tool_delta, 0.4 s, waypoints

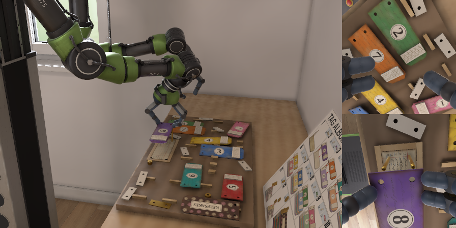R -11 487 1114, 1 100 8, 98 1 -20, 45, tips 0 -31 129, 12 31 131, -12 31 131. L 74 436 1286, -1 100 0, 80 0 60, 50, tips 0 35 131, 12 -33 132, -12 -33 132. Base. Camera 583, 0 37 93, 100 -1 0

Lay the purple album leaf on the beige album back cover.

R504501502500498500485t500516493i500488496m500488495 Lt500500500i500500501m500500501 B500500500
